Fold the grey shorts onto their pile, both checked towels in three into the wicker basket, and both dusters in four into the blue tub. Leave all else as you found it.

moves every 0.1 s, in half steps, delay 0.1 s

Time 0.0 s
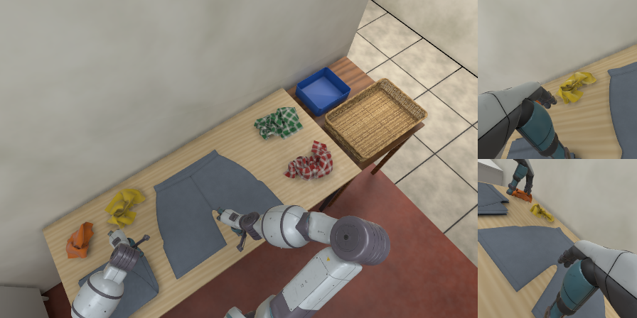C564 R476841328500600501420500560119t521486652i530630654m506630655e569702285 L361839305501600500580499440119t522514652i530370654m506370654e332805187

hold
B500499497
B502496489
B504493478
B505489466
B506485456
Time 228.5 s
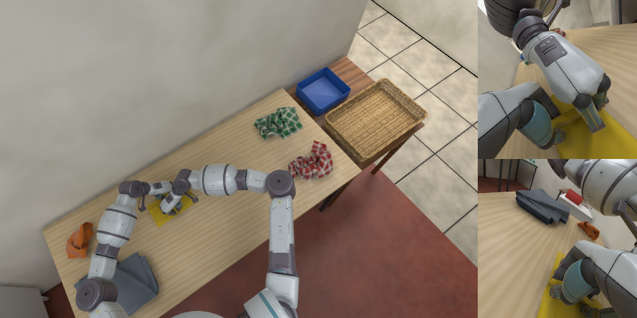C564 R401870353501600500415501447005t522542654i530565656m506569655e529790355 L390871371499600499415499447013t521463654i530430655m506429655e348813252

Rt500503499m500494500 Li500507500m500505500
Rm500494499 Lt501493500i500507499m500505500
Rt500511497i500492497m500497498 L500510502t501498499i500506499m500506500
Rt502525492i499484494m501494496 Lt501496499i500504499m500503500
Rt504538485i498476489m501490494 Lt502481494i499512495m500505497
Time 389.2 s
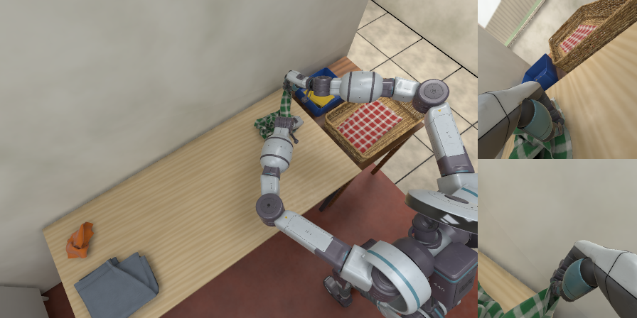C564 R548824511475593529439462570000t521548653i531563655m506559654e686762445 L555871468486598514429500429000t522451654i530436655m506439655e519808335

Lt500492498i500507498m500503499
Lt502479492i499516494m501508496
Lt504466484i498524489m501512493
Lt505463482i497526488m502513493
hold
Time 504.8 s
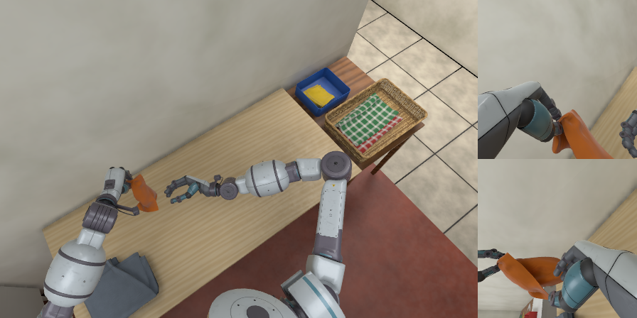C564 R413802350418492443444534576035t521530653i529586655m506586655e582772367 L379765352494594534516535408000t522450653i530434655m505440654e352750202

hold
hold
hold
hold
hold
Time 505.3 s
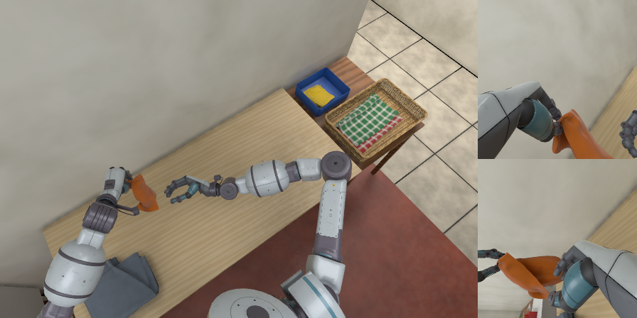C564 R413802350418492443444534576035t521530653i529586655m506586655e582772367 L379765352494594534516535408000t522450653i530434655m505440654e352750202

hold
hold
hold
hold
hold
hold
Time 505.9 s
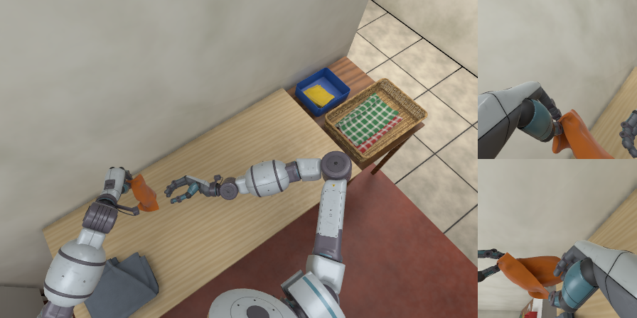C564 R413802350418492443444534576035t521530653i529586655m506586655e582772367 L379765352494594534516535408000t522450653i530434655m505440654e352750202

hold
R493500497498500498500
R487500494495500497500
R480500489491502493500
R478500487491502493500
R476500486491502493500
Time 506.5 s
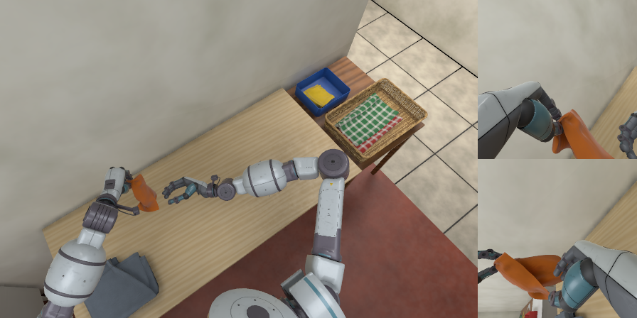C564 R410802349418492444445539574035t521530653i529586655m506586655e579768367 L379765352493594534516535408000t522450653i530434655m505440654e352750202

R473502484491500491500e460452500
R473500484491500491500e457448498
R473500482491500493500e455452497
R473498482e459466498
R471498480e462480500
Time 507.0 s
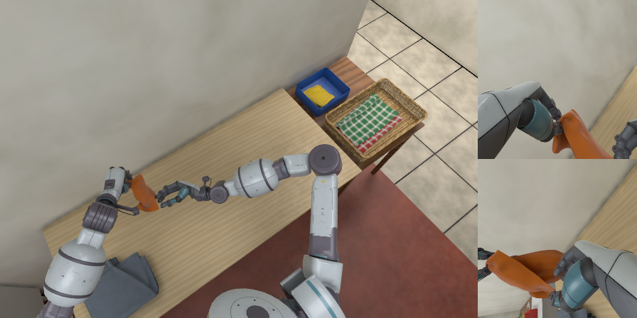C564 R403802344417492445448548571035t521530653i529586655m506586655e568757367 L379765352493594534516535408000t522450653i530434655m505440654e352750202

R469496480
R471498480
R475496484
R479496485
R489498492
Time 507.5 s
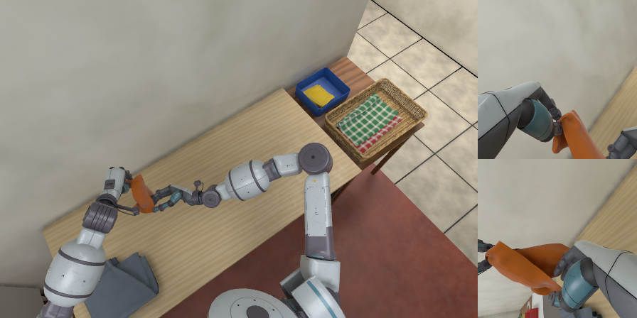C564 R396801340417492445448548571035t521530653i529586655m506586655e559753367 L379765352493594534517535408000t522450653i530434655m505440654e352750202

R495500497
hold
hold
hold
hold
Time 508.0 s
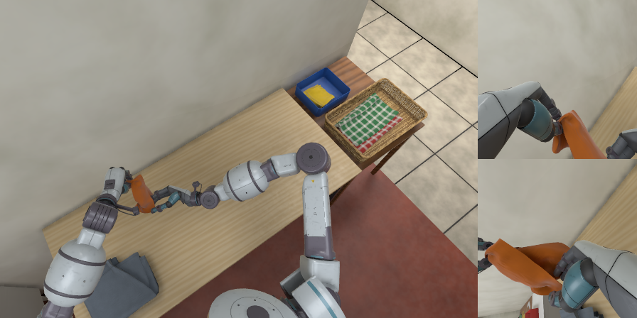C564 R395801339417492445448548571035t521530653i529586655m506586655e556752367 L379765352493594534516535408000t522450653i530434655m505440654e352750202

hold
hold
hold
hold
hold
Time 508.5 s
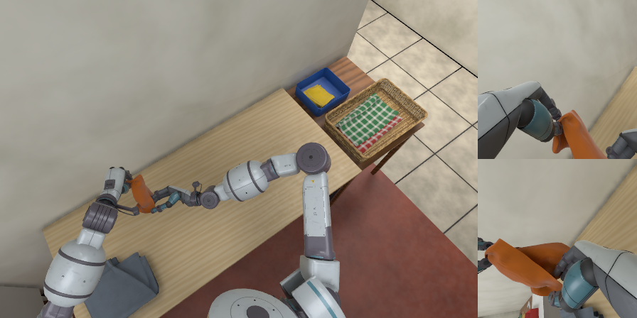C564 R395801339417492445448548571035t521530653i529586655m506586655e556752367 L379765352494594534516535408000t522450653i530434655m505440654e352750202

hold
hold
Rt500504500i500497500m500497500
Rt500506500i500495500m500494500
Rt500506500i500495500
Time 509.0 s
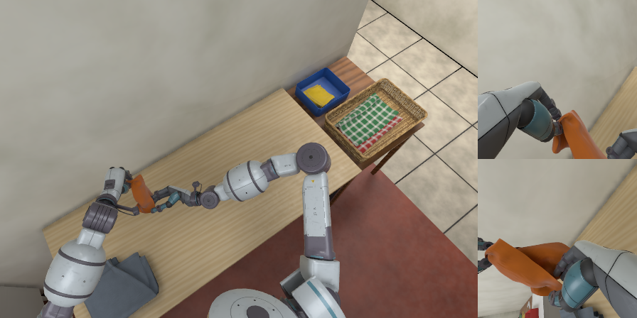C564 R395801339417492445448548571032t521532653i529584655m506584655e556752367 L379765352494594534516535408000t522450653i530434655m505440654e352750202

Rt500505500i500495500m500494500
Rt500504500i500495500m500494500
Rt500504500i500495500m500494500
Rt500504500i500495500m500494500
Rt500504500i500494500m500494500
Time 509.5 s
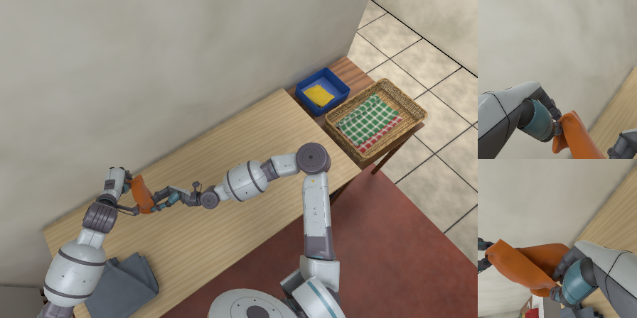C564 R395801339417492445448548571015t521540653i529576655m506574655e556752367 L379765352494594534516535408000t522450653i530434655m505440654e352750202

Rt500505500i500494500m500494500
Rt500505500i500494500m500494500
Rt500505500i500494500m500494499
Rt500505500i500494500m500494499
Rt500505500i500493500m500495500
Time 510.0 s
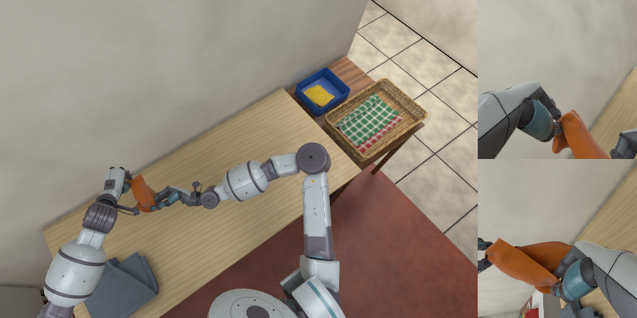C564 R395801339417492445448548571000t522547653i529567655m506565655e556752367 L379765352494594534516535408000t522450653i530434655m505440654e352750202

Rt500506500i500493499m500496500
Rt501511497i500491497m500496498
Rt502527490i499481493m501490495
Rt504538483i498473488m502486493
Rt504540481i498471486m502488493
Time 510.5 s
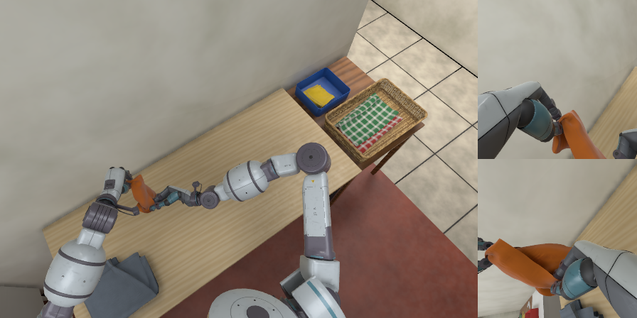C564 R395801339417492445448548571000t522547654i530564655m506560654e556752367 L379765352494594534516535408000t522450653i530434655m505440654e352750202

hold
Ri497473487
Rm496488493
hold
hold
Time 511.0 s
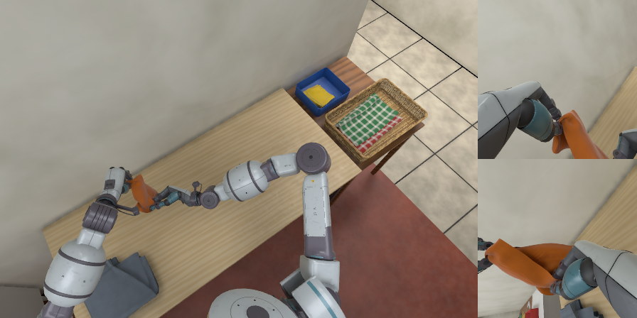C564 R395801339417492445448548571000t522548654i531564655m508560654e556752367 L379765352494594534516535408000t522450653i530434655m505440654e352750202

hold
hold
hold
hold
hold
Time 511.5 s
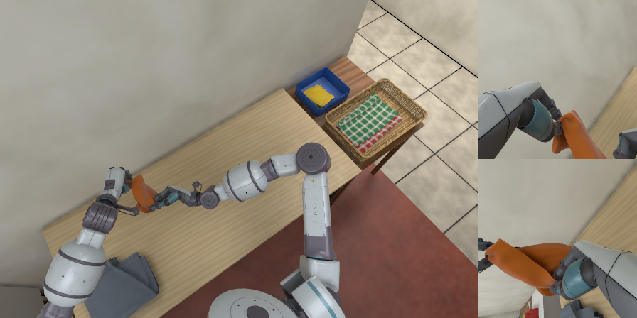C564 R395801339417492445448548571000t522548654i531564655m506559654e556752367 L379765352494594534516535408000t522450653i530434655m505440654e352750202

hold
hold
hold
hold
hold
hold
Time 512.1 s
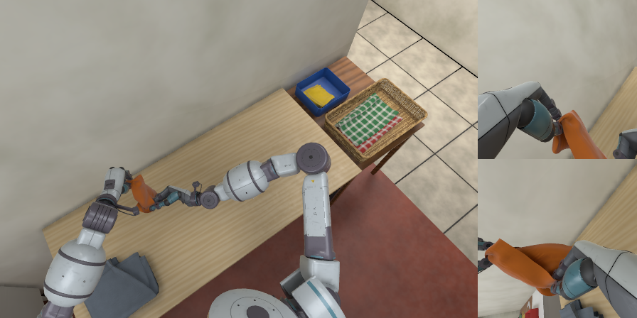C564 R395801339417492445448548571000t522548654i531564655m506559654e556752367 L379765352494594534516535408000t522450653i530434655m505440654e352750202

hold
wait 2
R505498505504500497500 L500500500498498498500
R512498512509498495500 L500502498
R517496520513496492500 L500502498498498498500
R522494525517494491500 L499504496495496497500
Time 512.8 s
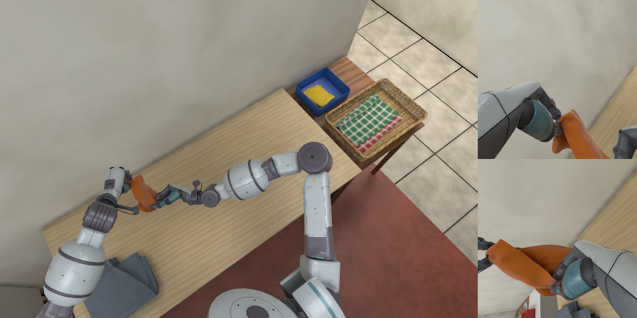C564 R396801341417496444449547572000t522548654i531564655m506559653e557750366 L379765351494594533518534407000t522450653i530434655m505440654e352750202

R525494529521492489500 L497504496495494495500
R527494530522492487500 L497506496495494495500
R527492532524492486500 L497506494493494497500
R527490530524490486500 L497506494493494497500
R525490531524490486500 L497506494493494495500
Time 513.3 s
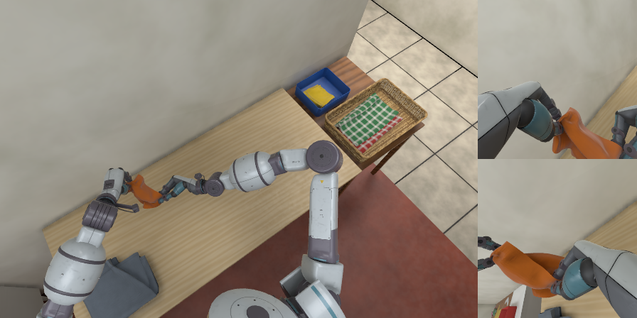C564 R403800348422516439448538577000t522548654i531564655m506559653e563739363 L378767350496596528523528407000t522450653i530434655m505440654e352749203

R523488529524492486500 L497506494493494495500
R520488527526492486500 L497506494493494497500
R518488526526492486500 L497506492493494497500
R518488524526492486500 L497506492495494495500
R515488520524492486500e501462480 L497506494495494495500
